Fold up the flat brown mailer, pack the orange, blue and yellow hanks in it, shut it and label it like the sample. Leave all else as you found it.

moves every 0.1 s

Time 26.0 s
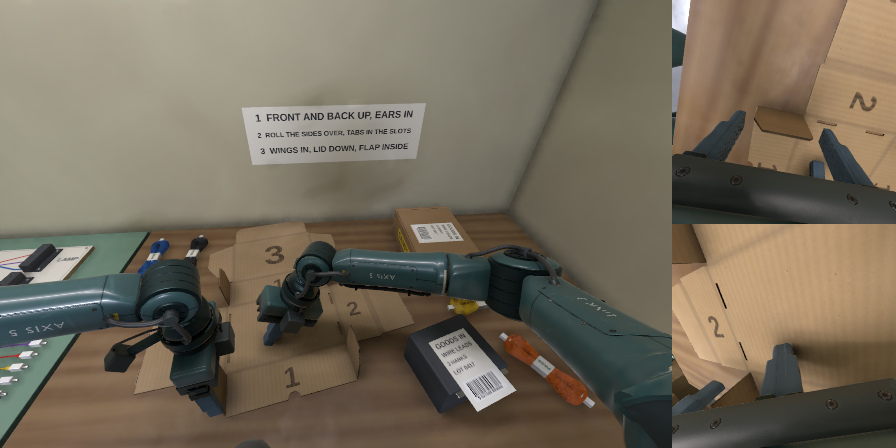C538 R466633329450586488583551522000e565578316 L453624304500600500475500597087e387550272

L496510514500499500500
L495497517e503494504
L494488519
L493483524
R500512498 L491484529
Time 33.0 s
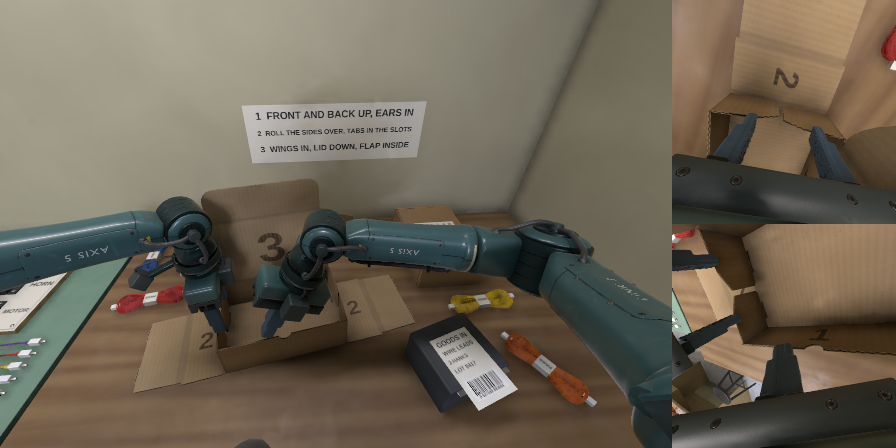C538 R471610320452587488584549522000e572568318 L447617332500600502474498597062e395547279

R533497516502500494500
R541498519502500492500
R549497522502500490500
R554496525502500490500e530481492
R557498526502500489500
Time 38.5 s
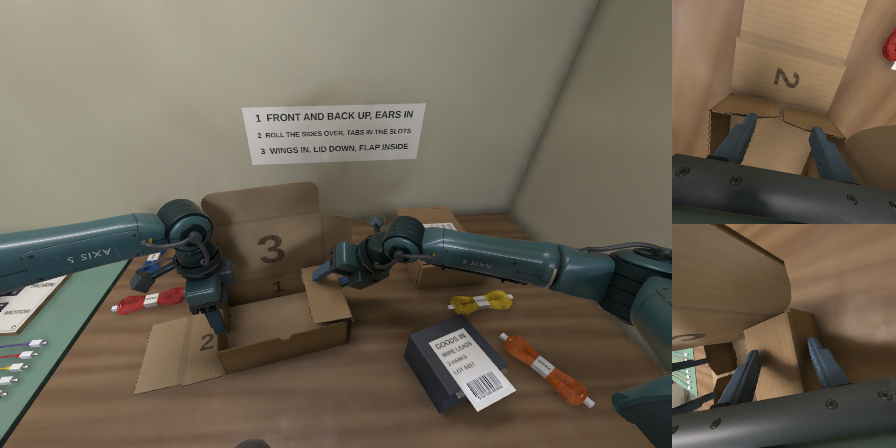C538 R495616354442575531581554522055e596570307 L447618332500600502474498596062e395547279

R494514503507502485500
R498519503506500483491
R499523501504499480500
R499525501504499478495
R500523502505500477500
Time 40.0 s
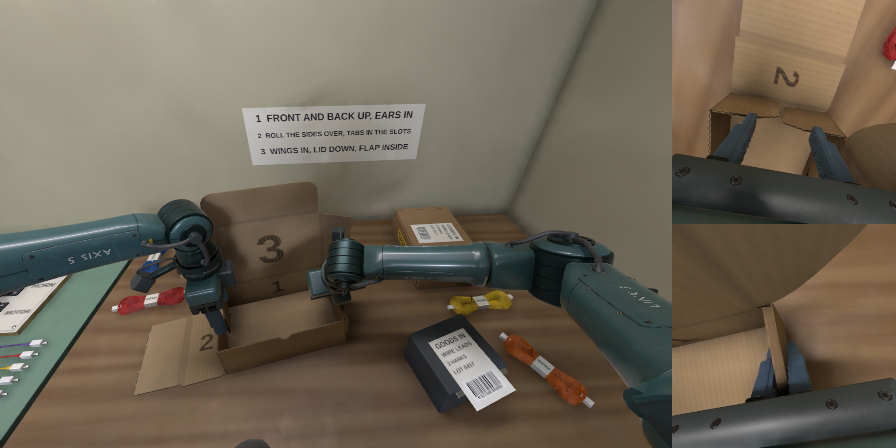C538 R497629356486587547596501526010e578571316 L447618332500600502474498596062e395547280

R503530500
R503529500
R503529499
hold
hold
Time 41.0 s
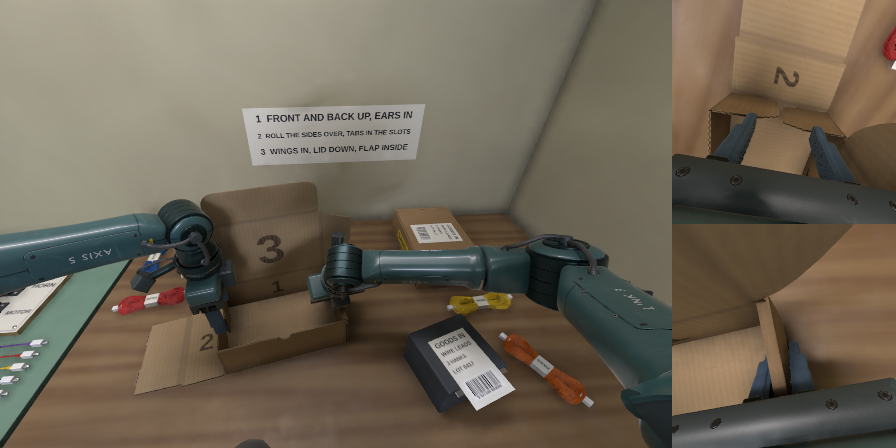C538 R497632357487588545597501526016e576573316 L447618333500600502474498596062e395548280

R501522501
R501516501
R501509502
R501507502
R500508502503501500500
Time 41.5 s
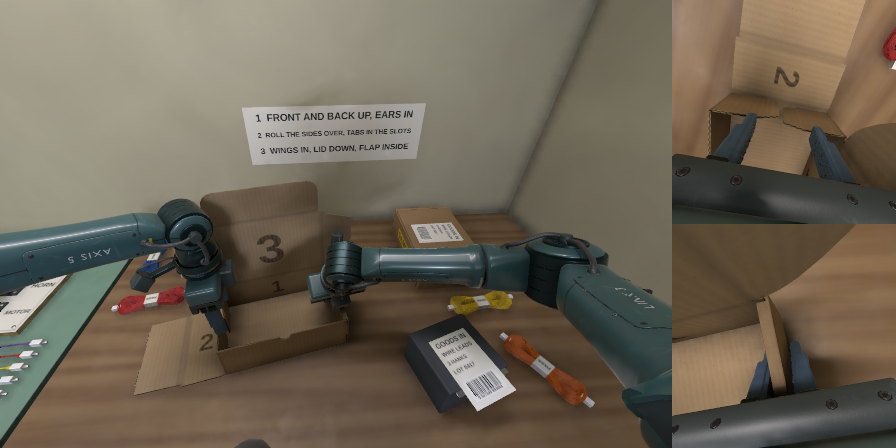C538 R497632356488589544597501526016e577572316 L447618332500600502474498597062e395547280

hold
hold
L499499497
L496488495498503500482
R501509501 L488485492499512500500
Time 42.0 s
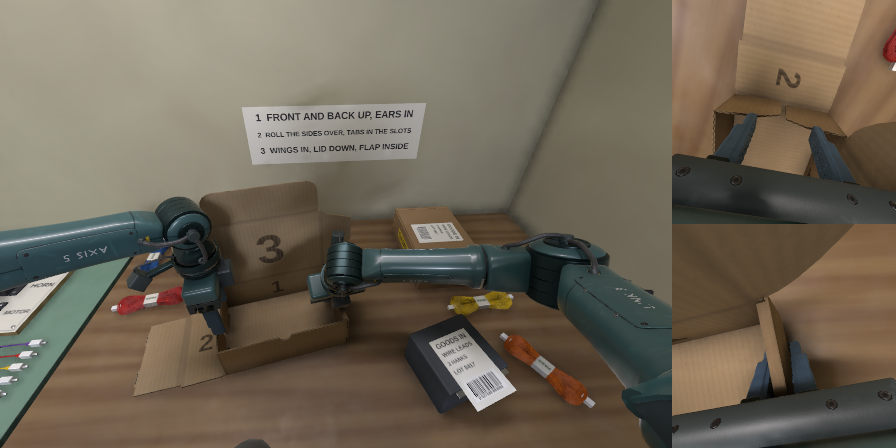C538 R497632356487589544597501526016e577572316 L447616331500600500475500597057e394546279

L478489488500523500460
L469494484500533500468
L463496482500539500460
L460501483499542500500
L460508487499544500500
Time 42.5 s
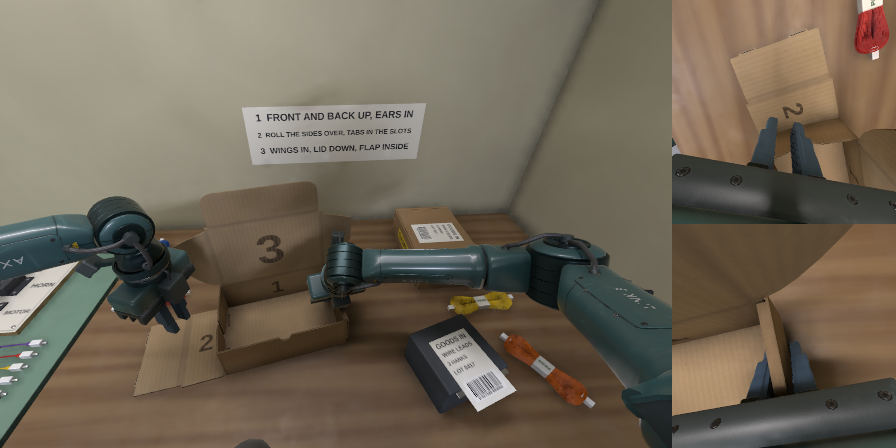C538 R497632356487589545597501526016e577572316 L430612322500600501534499594012e382544266

L460516493499544500500
L460522497500544501500
L461525500500544501500
L464528501500542501500
L473532501500531500500e498510495
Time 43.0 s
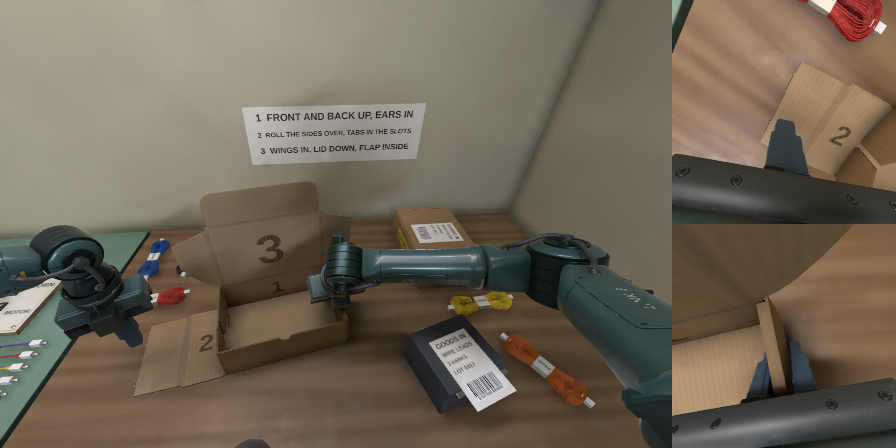C538 R497632356487589545597501526016e577572316 L410623321500600500591500541000e376548256

L482535501500518500500e501511500
L491531501500508501500e503509504
L497524501500503501500
L500513501
hold
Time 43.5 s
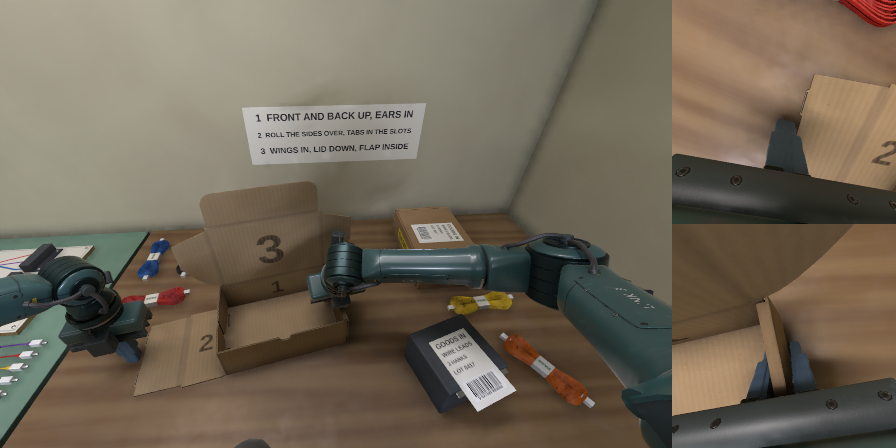C538 R497632356487589545597501526016e577572316 L405636321500600500597500525000e377552257

hold
L503503499
L506502498
L509501499
L509500501
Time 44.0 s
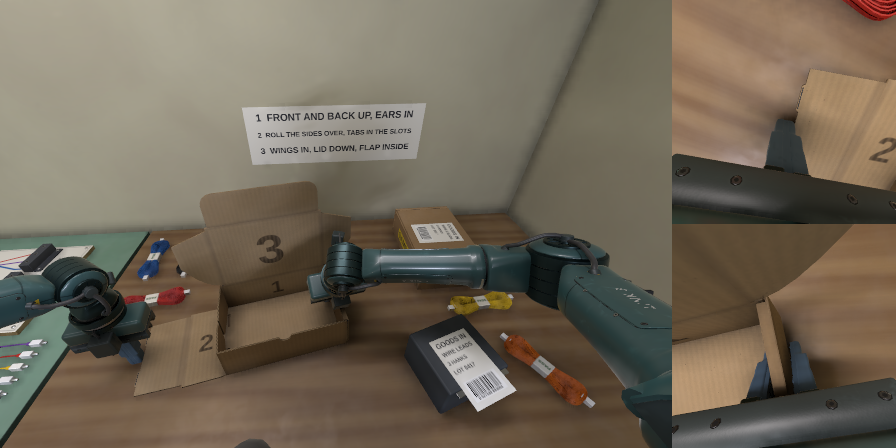C538 R497632356487589545597501526016e577572316 L407635320499600500597501525000e377552257

L507496502
L506491502500500499500
L508484503
L510480504
L515478505
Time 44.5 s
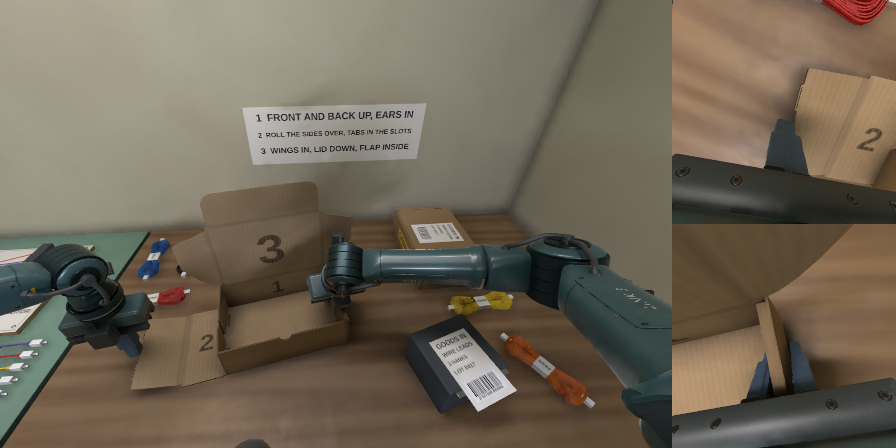C538 R497632356487589545597501526016e577572316 L409629321498600500597502526000e377550258

L518478506
L522481507
L519487506
L498500500
L476513494
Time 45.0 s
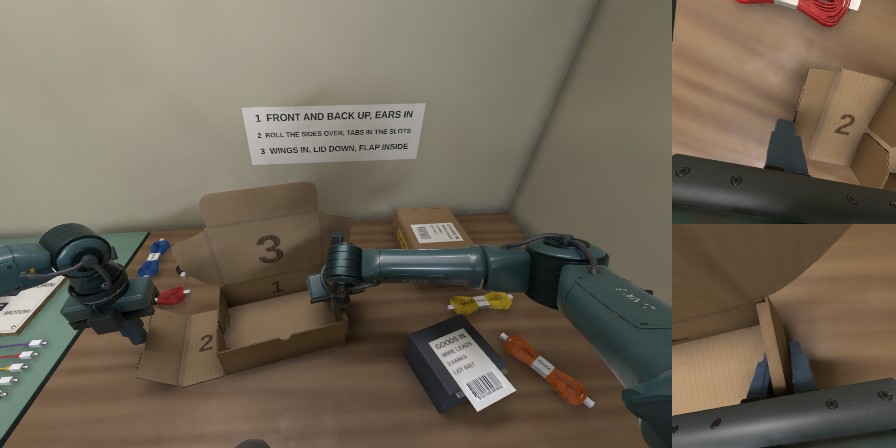C538 R497632356487589544597501526016e577572316 L411623321499600500597501525000e377547259

L473525493
L485529496
L498525501
L507515503
L512495504500499500500
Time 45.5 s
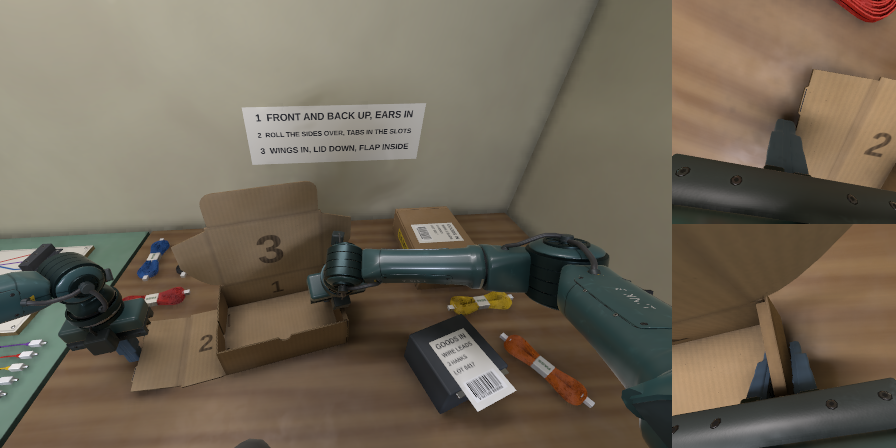C538 R497632356487589545597501526016e577572316 L407633320500600500597500525000e376552256

L513477505501498499512
L516465508504498497500
L519463510508499493526e495485493
L522466512511500490500
L525468514513499488521
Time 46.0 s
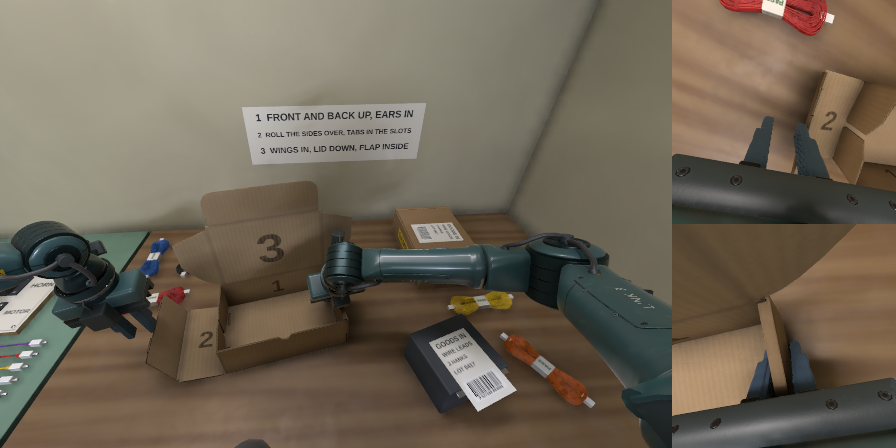C538 R497632356487589545597501526016e577572316 L416616324510599512595487527030e375546254

L529473516513498487500
L533479517513498486520
L534490517513497486500
L532500516514496486522
L530509516513496486500
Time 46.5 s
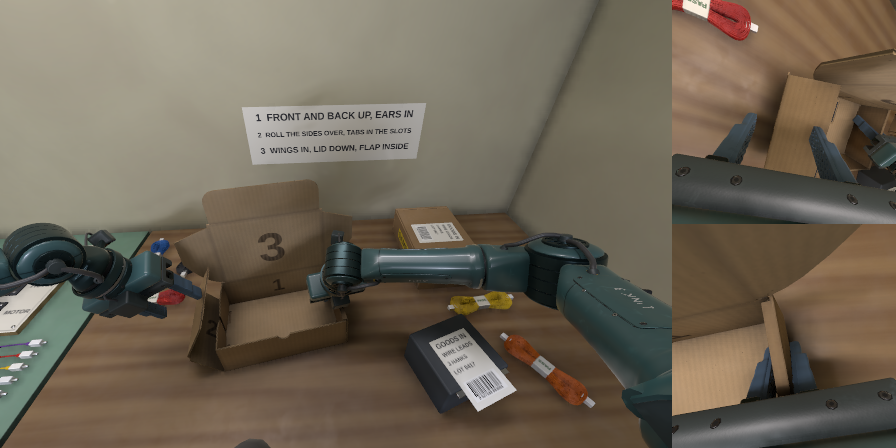C538 R497632356488589545597501525016e577572316 L434609332533587537587457525068e373548251

L527514516513496487519
L522518514512495490500
L519518512510495493489
L518515511507495499500
L517511510505496505476
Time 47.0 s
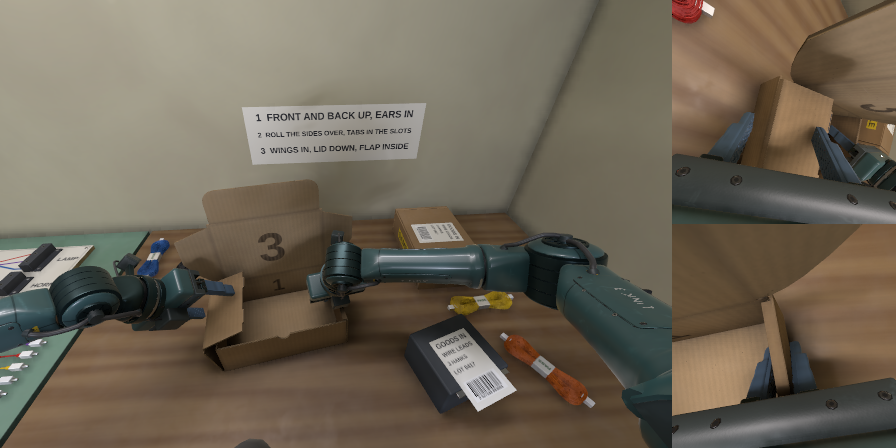C538 R497632356488589545597501525016e577572316 L445616338539574554579443522064e375557252

L514509509502497510500
L509509508500497513482
L503514506498498516500e514499523
L499519504496499518491
L499522502494500520500
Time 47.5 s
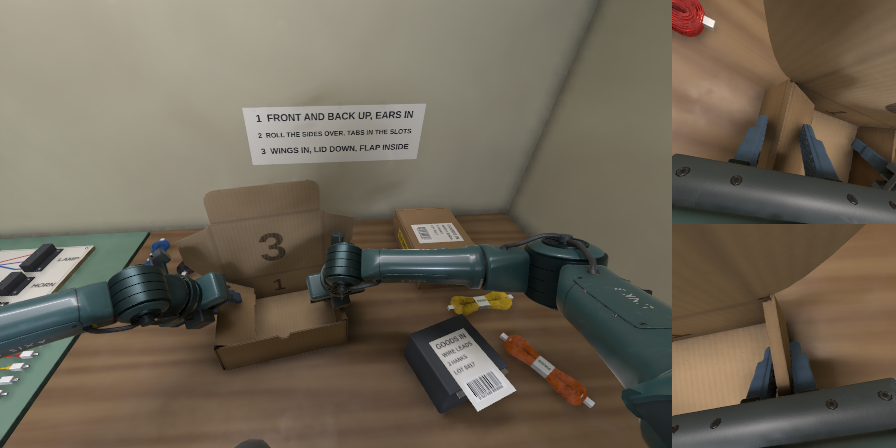C538 R497632356488589545597501525016e577572316 L447621340515583554591466526038e382558263

L499524501492500522496
L498522501492500523500
L498520500493501521485
L496512499495500513500
L495506499497500505490
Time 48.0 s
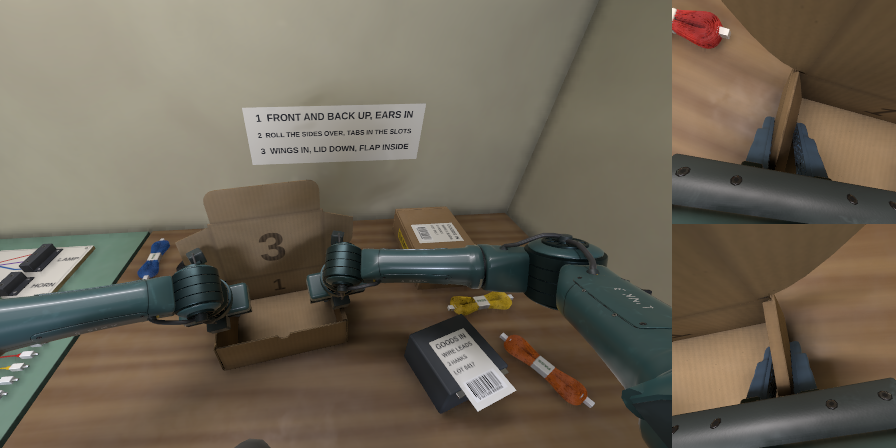C538 R497632356488589545597501525016e577572316 L446628340487588546596499527022e393558276

L495504498499500501490
L493503498499500501490
L493504498499500501491
L494506499499499501500
L495511499
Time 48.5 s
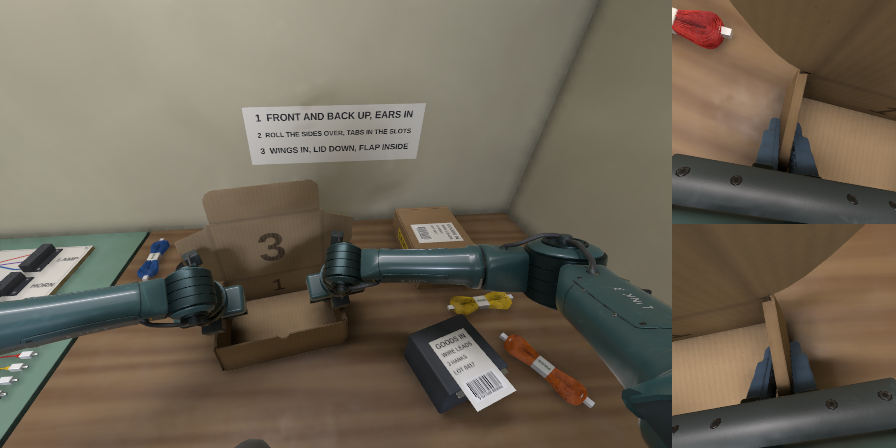C538 R497632356488589545597501526016e576572316 L445629340489588547597498526011e391558274

L496517499
L496526499498499501497
L496531499
L497530499
L497527498497498501506
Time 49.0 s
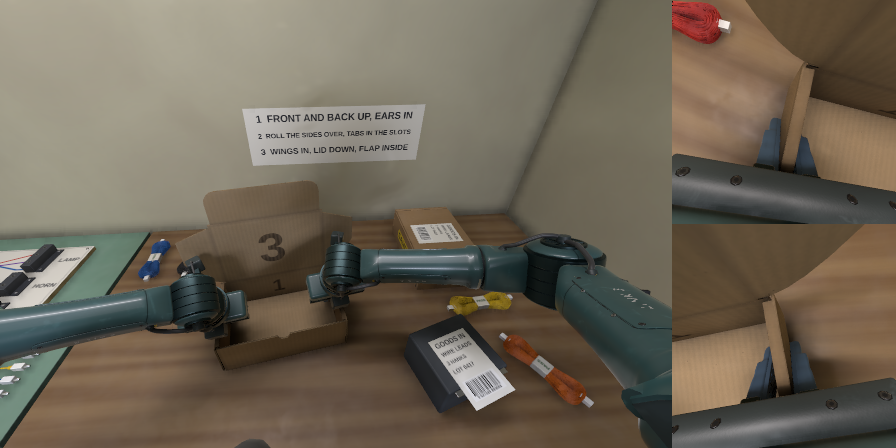C538 R497632357488588545597501525016e576572317 L444633341488588547597499526010e392560275

L497525499
L498524500
L498523501501499501500
L498521501
L498515501
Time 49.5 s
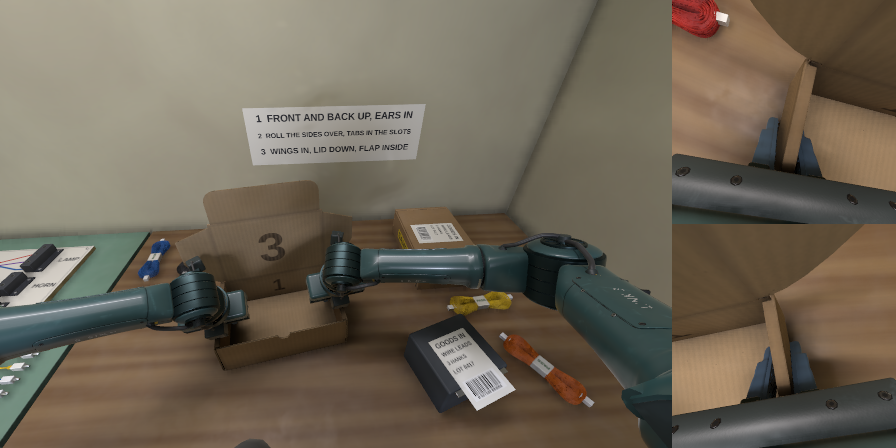C538 R497632357488589545597501526016e576572316 L445633340490589544597498526015e392560275

L498508501
L498506502
hold
hold
hold
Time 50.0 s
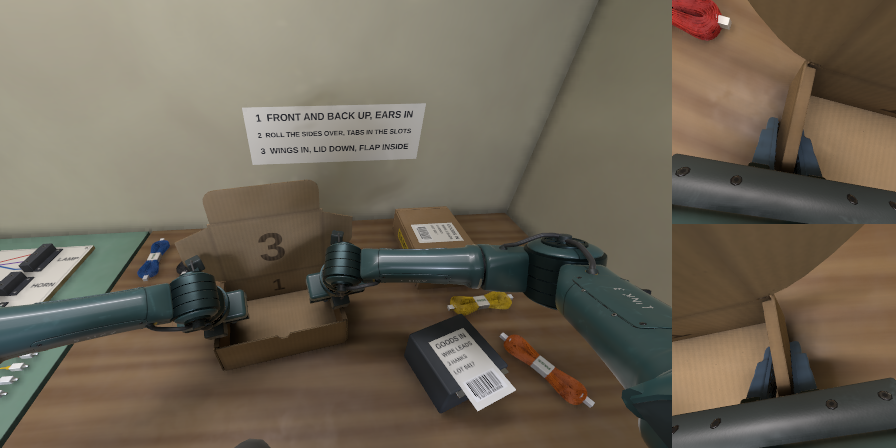C538 R497632356488589545597501526016e576572316 L444633340489589545596499526015e392560275

R502503501501500500514 L499502501501499501514
R502496500501500500528 L499496500500499501528
R499491498 L503491499
R497486494502500500520 L506486497501500501520
R499481490 L507481492
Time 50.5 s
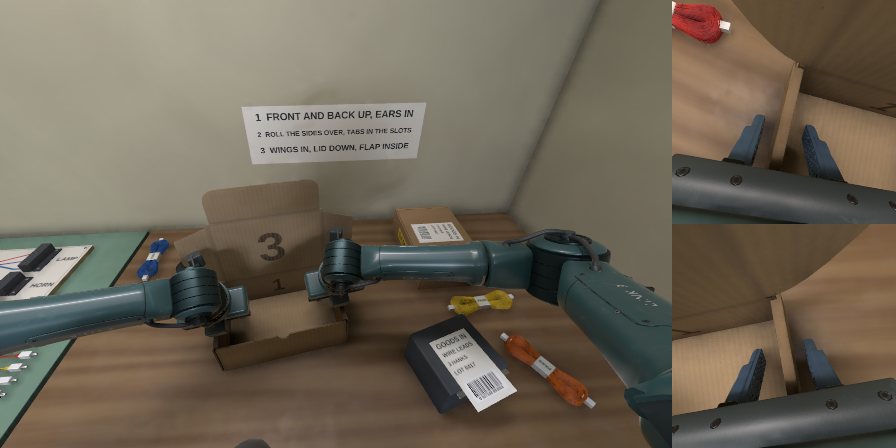C538 R496627353488588546597500526048e577571316 L446628338488588545596500527047e392558274

R503476488500500500508 L504476488501499500508
R508468483 L501468483500499500500
R514463479499502501504 L495463479499500500504
R526464477497512504500 L481461477497500499500
R538471477493523508500 L465466477495499499500
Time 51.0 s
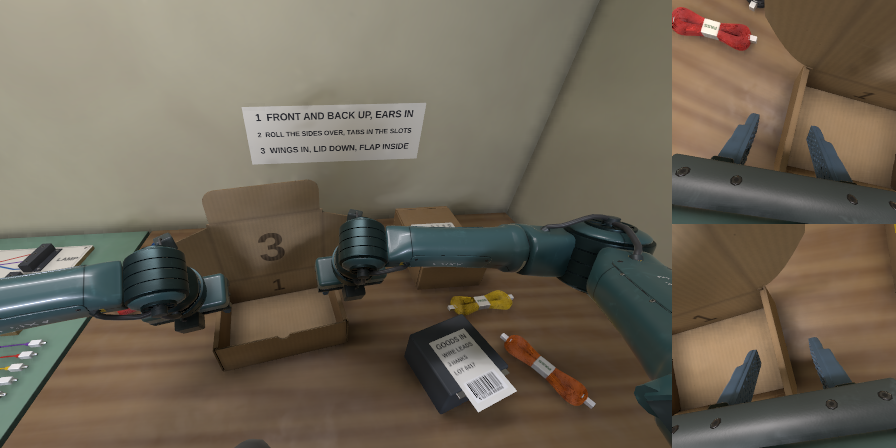C538 R505610343489589544599505515058e585564315 L441610328488589543596500527057e385549269

R549480479490532512500 L451475482494499498500
R557489481489536513500 L444485489493499498503
R562494482489538513500 L440492500493499497500
R563495482489539512503 L439495510493498498500
R562495482489539511500 L443498522493498498500
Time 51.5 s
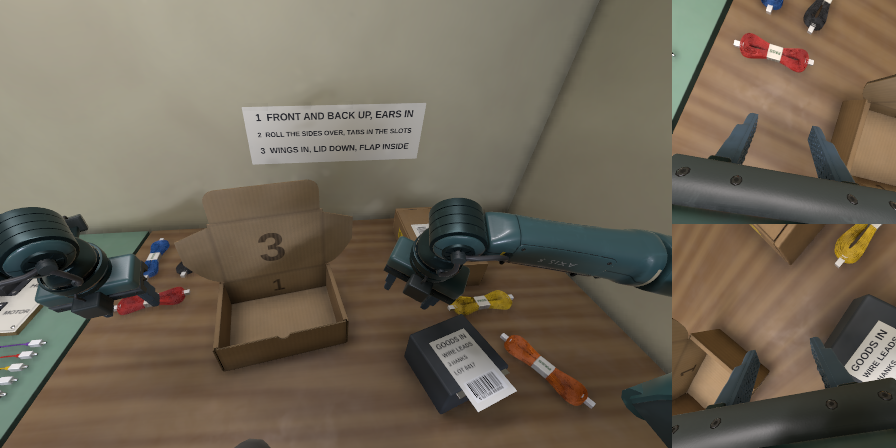C538 R536604333493594532582524449061e610559299 L411604327491594532595499530060e373544250

R562495483489539510500 L447501531493499498500
R561496485490539509500 L457503540493499498500e511498525
R562496487490540508500 L465504546493499498500
R563498489491540506500 L478503546494499499500
R564500491492540504500 L489504542496499500500
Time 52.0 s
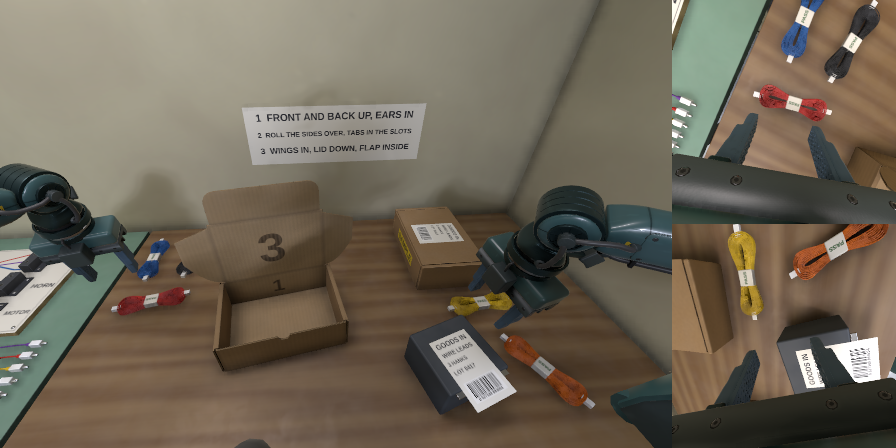C538 R569603326496598519523520405061e628544271 L393605349494598519595499532060e380544263

R564502491492540503500e510478458 L497503533497499500500
R563502492492539503500e506483463 L499502524498500500500
R561502493492539503500 L500501514
R560502493492538503500
R554503494493534502500
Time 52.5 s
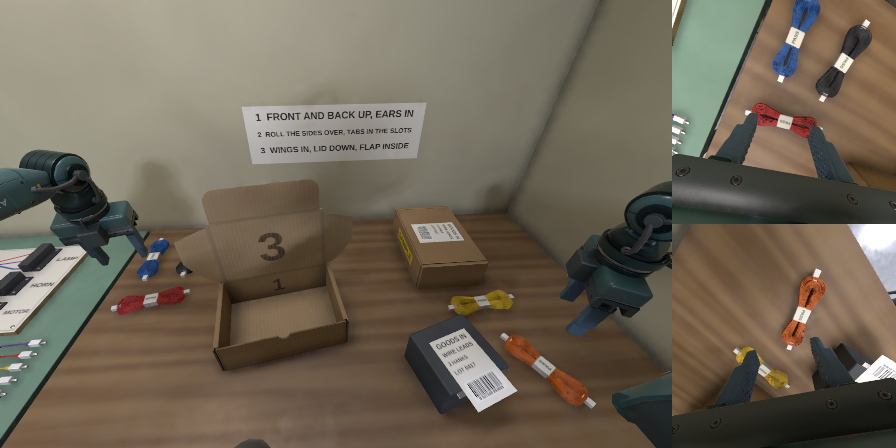C538 R602603322499600506453504412061e631534252 L392605358495598517595500532060e390545274

R545505495495528500500
R535505496496522499500 L500501500
R525503497497516499500
R513502498498508499500
hold
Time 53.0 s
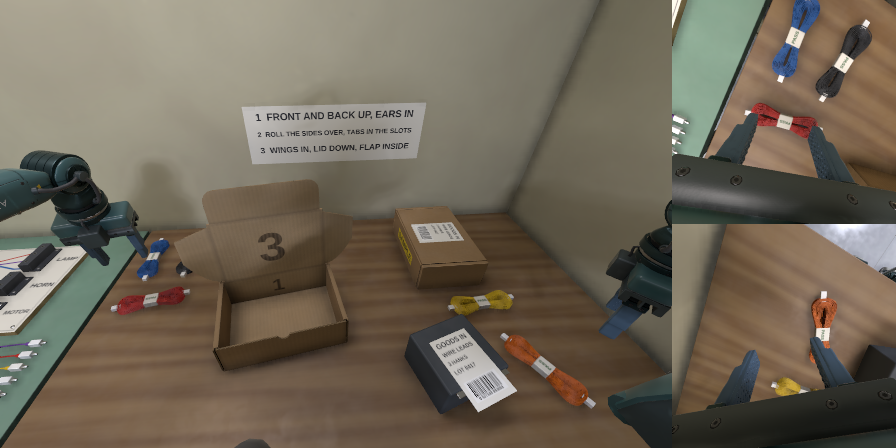C538 R615605320500600500428500430061e631531249 L392605358494598517595500532060e390545274

hold
hold
R500500500
hold
R501499499
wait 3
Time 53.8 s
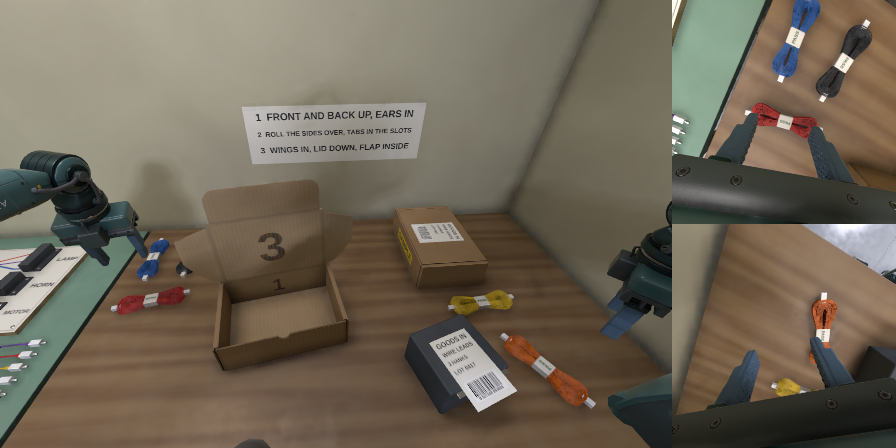C538 R616605320500600500429500430061e631531249 L392605358494598517595500532060e390545274

B500502499
B503506496
B508513491
B514520486
B518526481
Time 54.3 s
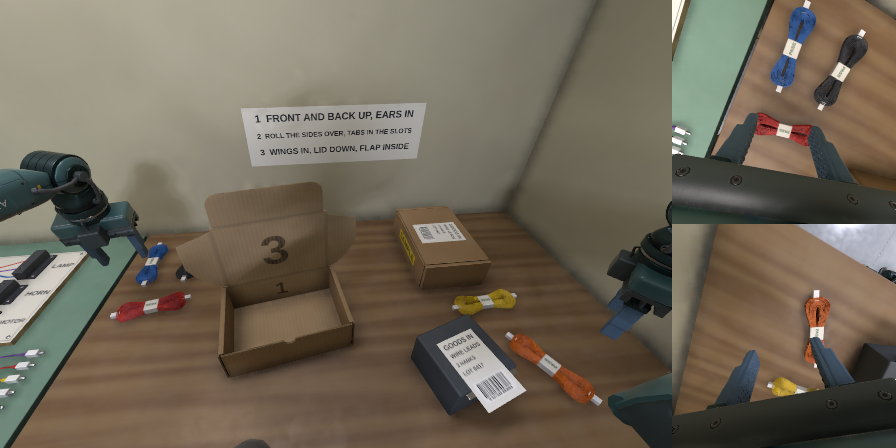C538 R616605320500600500429500430061e632531249 L392605358494598517595500532060e391545273

B520530478
B522533476
B522533476
B522533476
R500500500 B520530478
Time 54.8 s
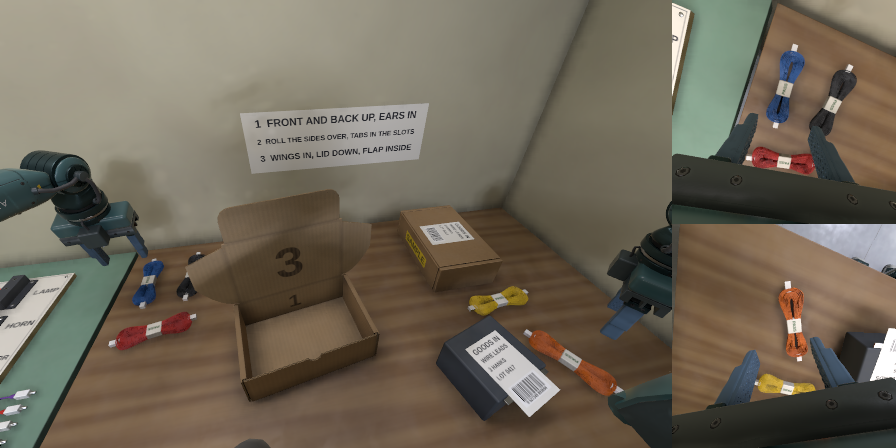C538 R616605320500600500429500430061e633531249 L392605358494598517595500532060e391545272

B517526481
B513520486
B509513490
B504506495
hold
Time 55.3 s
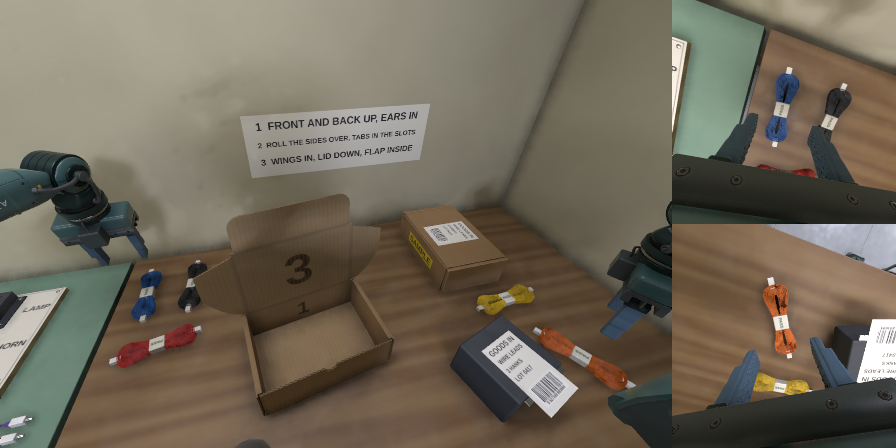C538 R616605320500600500429500430061e631531249 L393606358495598517595500532060e390545274

hold
hold
hold
hold
hold
R501511500 L500511500
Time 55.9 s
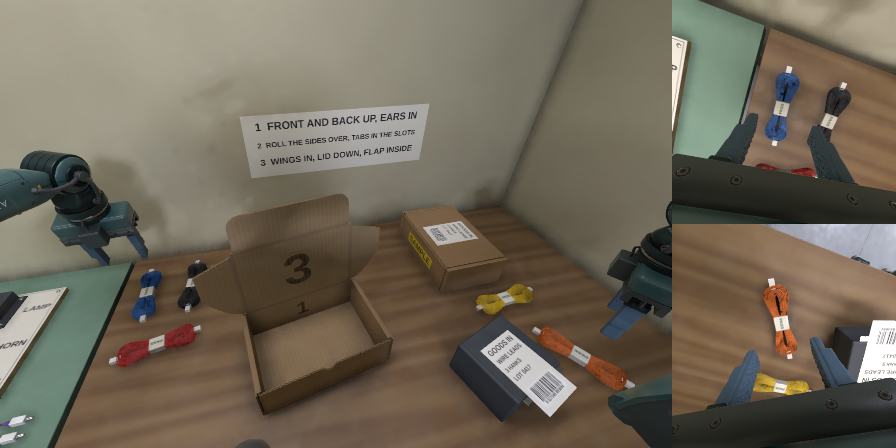C538 R616605320500600500429500430061e631531249 L392606358494598517595500532060e390545274

R501523500500501500500 L500523501
R502535500500502500500 L500536501
R502541501500502500494 L500541501500500500495
R502543500 L499543500
R502540500501501499495 L499540501500500500495
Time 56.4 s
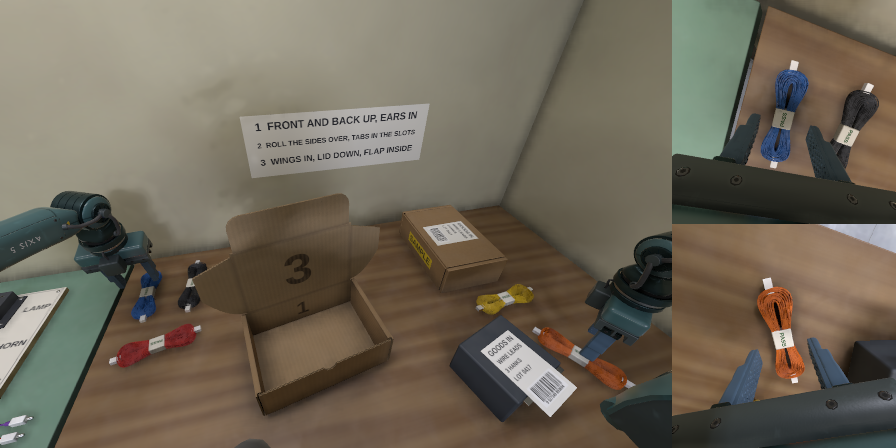C538 R617625320500600500427499432051e631534255 L392625358495598517595500532051e392554275

R501532499 L500533501
R500524499500500500466 L500525500500500500466
R500513500 L500513500
L500504500
hold
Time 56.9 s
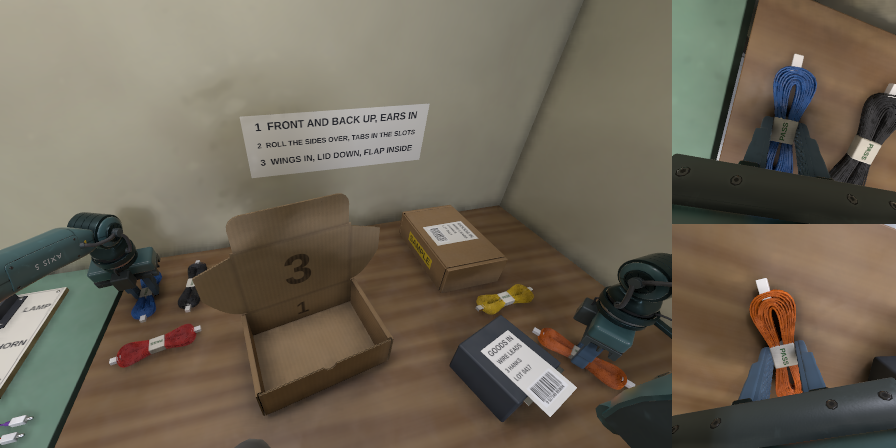C538 R617634320500600500427500432027e631537259 L392634359495599516595500532026e396559277

hold
hold
L500498500
R499492500 L500492500
R499483500 L500483500
R499472499 L500472499
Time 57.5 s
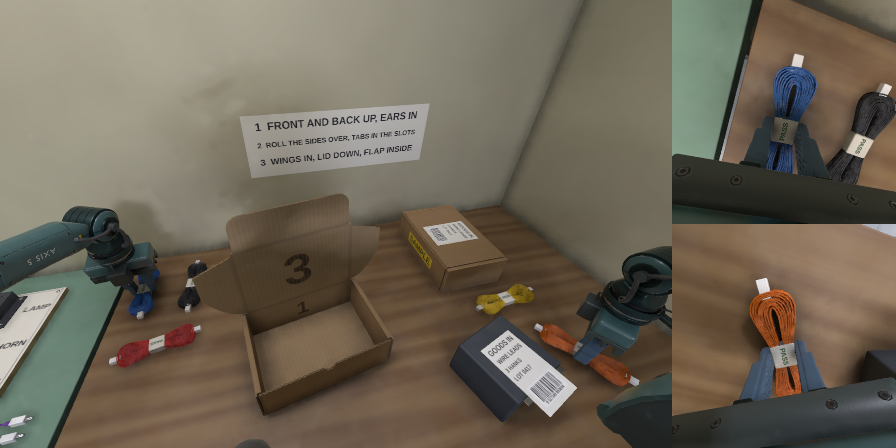C538 R616629320500600500427500432026e631536258 L392630358495599516595500532026e395558277

R499467499 L501467498
R499476499 L501476498
hold
hold
hold
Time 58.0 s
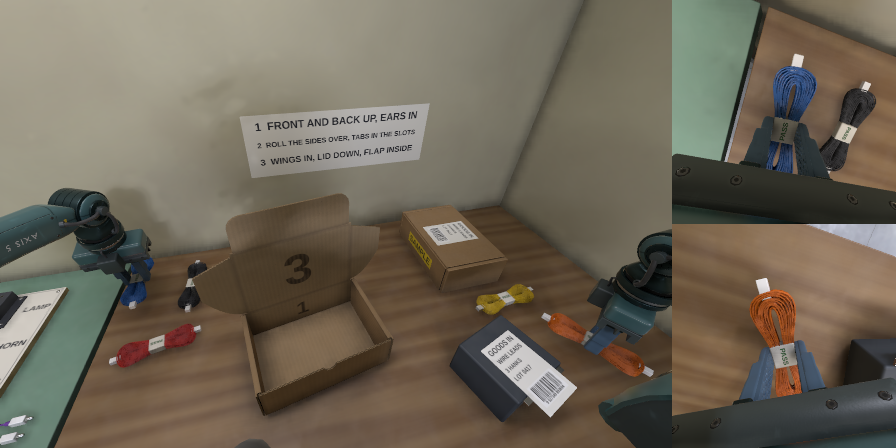C538 R616621320500600500427500432026e631533254 L392622358495599516595500532026e392553275

hold
hold
R498488500e501501493
R495475500
R488464501
R478462501500498500500
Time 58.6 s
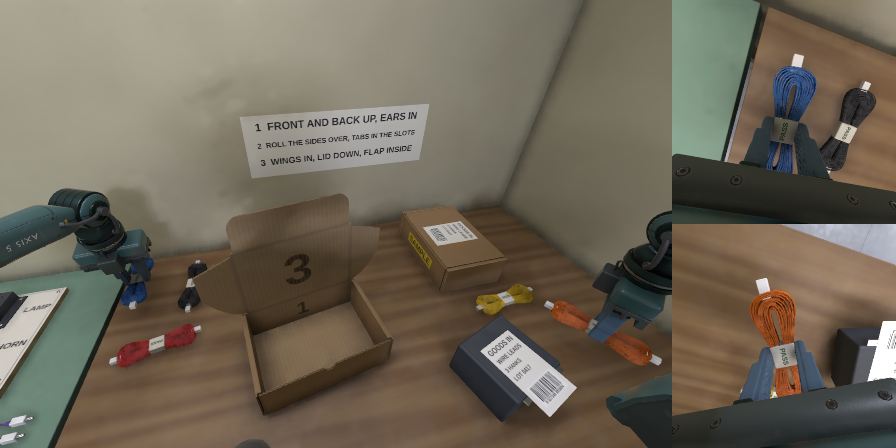C538 R612610320500600500427500432026e631532251 L392622358495599516595500532026e392553275

R462470501500489500500
R448481501500480501500
R440490501499477501500
R438496501499477500500
R437499501500477500500
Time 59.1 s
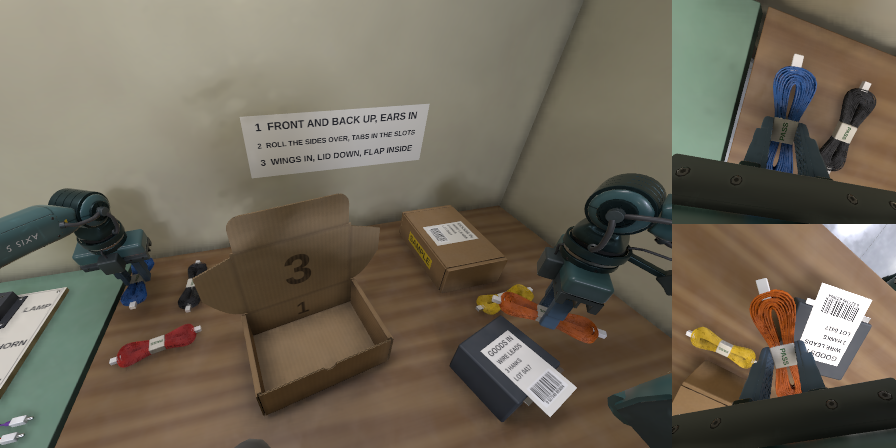C538 R584602320501600500456500410026e631537260 L393622358495599516595500532026e392553275

R436499502500477501500
R437499504500478501500
R437500507500478500500
R437500510500478500500e466531558
R438500512500478501500e459525555
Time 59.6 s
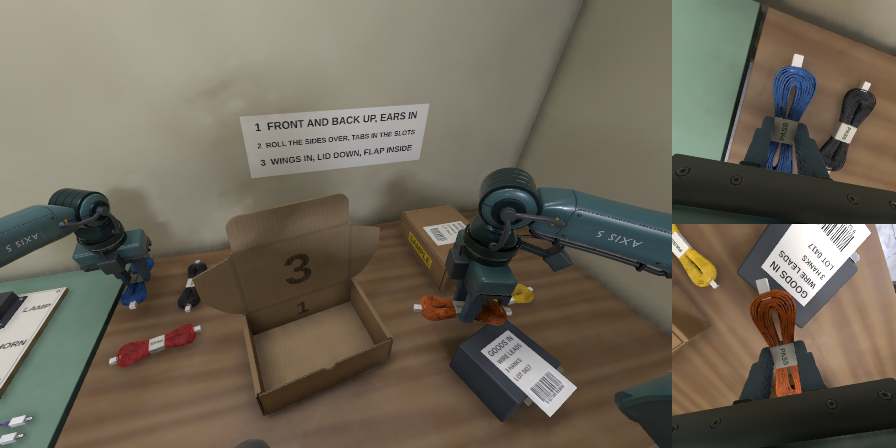C538 R550602324500600500495500400026e620554288 L393622358495599516595500532026e392553275

R438501512500478501500e454521551
R439502511500478500500
R438501511500478500500
R437500509500479501500
R438501502500484501500e446498530
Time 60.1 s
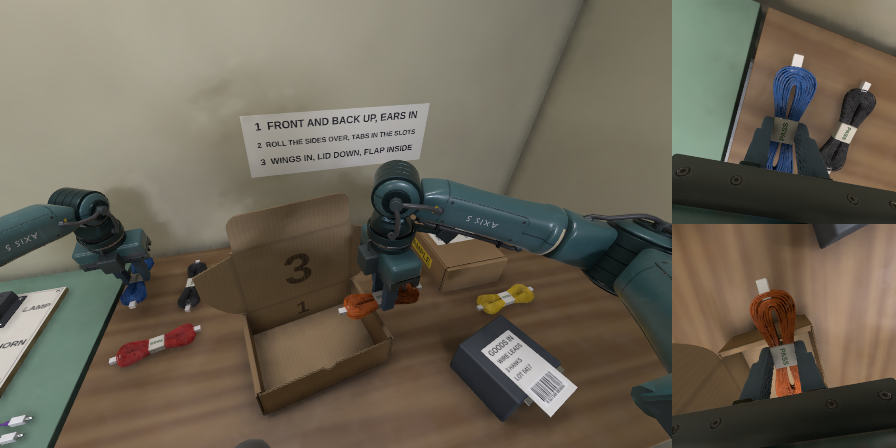C538 R517602329500600499534499406026e592562312 L393622358495599516595500532026e392553275

R438502496501490500500e447495525
R440508489e446499519
R446517485e450509511 L500500500
R463534489500500501500
R480549493
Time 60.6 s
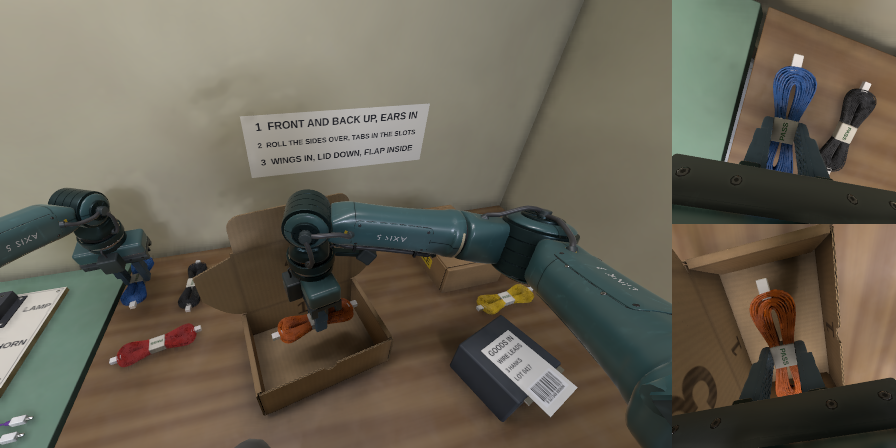C538 R491613324501600500540500408026e566565320 L393622358495599516595500532026e392553275

R493551497
R499545498 L500498500
R501535499 L500488498
R501525500500500500522 L502477496
R501513500 L505467490
